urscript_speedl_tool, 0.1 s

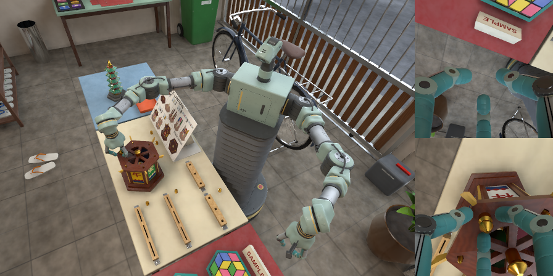R -370 1023 761, 3 100 8, 90 -6 43, 32, tips 0 -24 147, 21 12 147, -21 12 147. L 373 935 300, 0 100 0, -98 0 19, 34, tips 0 25 147, 22 -13 147, -21 -13 147. Base. Camera 1241, 5 76 65, 100 -7 0

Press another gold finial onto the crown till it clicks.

speedl(in_tool([-0.010, 0.028, -0.091, 0.00, 0.00, 0.00]), a=5) # right
rq_move(195) # right
set_thumb([0.000, -0.010, 0.008]) # right
set_index([0.009, 0.005, -0.001]) # right
set_middle([0.000, 0.000, 0.000]) # right
speedl(in_tool([0.001, 0.004, -0.001, 0.00, 0.00, 0.00]), a=5) # left
rq_move(193) # left
set_thumb([0.000, 0.000, 0.000]) # left
set_index([0.000, 0.000, 0.000]) # left
set_middle([0.000, 0.000, 0.000]) # left
set_base([0.000, 0.000, 0.00])
